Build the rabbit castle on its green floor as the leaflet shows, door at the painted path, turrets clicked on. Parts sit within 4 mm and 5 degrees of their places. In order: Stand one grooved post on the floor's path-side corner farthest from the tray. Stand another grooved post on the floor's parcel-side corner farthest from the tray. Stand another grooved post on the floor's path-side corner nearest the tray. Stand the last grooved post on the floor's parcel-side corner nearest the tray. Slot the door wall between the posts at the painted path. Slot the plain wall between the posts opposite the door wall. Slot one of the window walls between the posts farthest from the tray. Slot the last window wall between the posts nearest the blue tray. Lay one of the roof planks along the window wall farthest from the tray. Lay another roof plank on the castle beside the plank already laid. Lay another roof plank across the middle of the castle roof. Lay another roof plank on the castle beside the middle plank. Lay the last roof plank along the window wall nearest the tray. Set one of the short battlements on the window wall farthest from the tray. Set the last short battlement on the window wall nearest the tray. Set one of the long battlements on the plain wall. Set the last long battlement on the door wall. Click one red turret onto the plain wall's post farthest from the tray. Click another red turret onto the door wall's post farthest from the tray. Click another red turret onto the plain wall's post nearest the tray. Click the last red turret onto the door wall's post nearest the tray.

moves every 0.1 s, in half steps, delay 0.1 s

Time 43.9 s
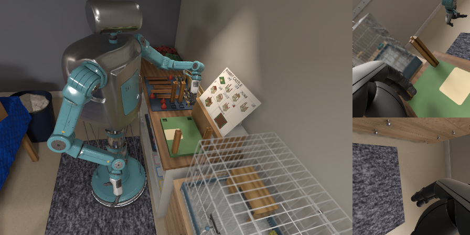C541 R445761374444583497556535425096t515488623i521606624m504606625e395673392 L552679506500600500498500600045t515483625i521423626m504423625e499651569

B481536526
B476545532
B474550536
B473552537
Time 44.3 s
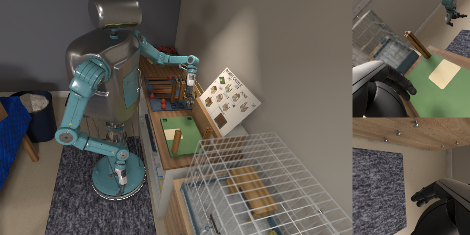C541 R449761392444583493562535430096t515488623i521606624m504606625e398673405 L545679531500600500491500600045t515483625i521423626m504423625e488651590

L500500500 B473550536
B476545533
B481536527
B487526519
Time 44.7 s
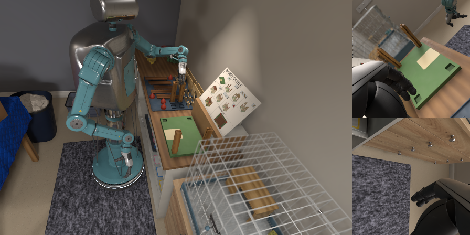C541 R451760419446583486569535437096t515488623i521606624m504606625e399673426 L531679568500600500480500598045t515483625i521423626m504423625e469651620

B493514510
hold
hold
hold
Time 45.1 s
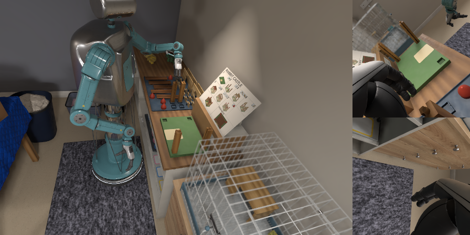C541 R451760428446583484572535439096t515488623i521606624m504606625e399673434 L526679580500600500476500597045t515483625i521423626m504423625e461651630

hold
hold
hold
hold
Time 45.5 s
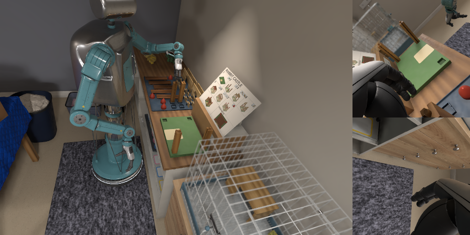C541 R452760427446583484571535439096t515488623i521606624m504606625e399673433 L526679579500600500476500597045t515483625i521423626m504423625e462651630

L500504500
L500510500
L501512497
L501512497
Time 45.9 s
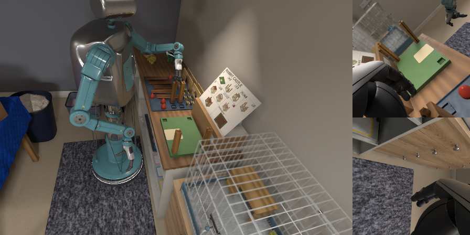C541 R451761427446583484571535439096t515488623i521606624m504606625e399673433 L526680579500600500476500597045t515483625i521423626m504423625e461652630

L501512497
L500510500
L500506500
hold
